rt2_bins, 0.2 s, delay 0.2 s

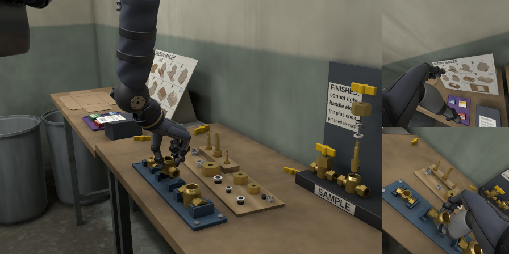R 157 -500 72, 7 9 -99, 92 -39 3, 22, tips 15 26 124, 24 63 125, 5 63 125, -10 42 56, -22 42 51. L 579 -94 428, 0 0 -100, -100 0 0, 96, tips 15 12 123, 21 -106 124, 4 -106 125, -13 -107 122, -28 -104 102. Base. Camera -624 -1000 448, 83 47 -30, 48 -88 -3

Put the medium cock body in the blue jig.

0 128 128 128 128 128 128 236 128 128 128 128 128 128 128 128 128 128 128 128 128 128 128 128 128 128 128 128 128 0 128 128 128 128 128 128 128 128 128 128 128 128 128 128 128 128 128 128
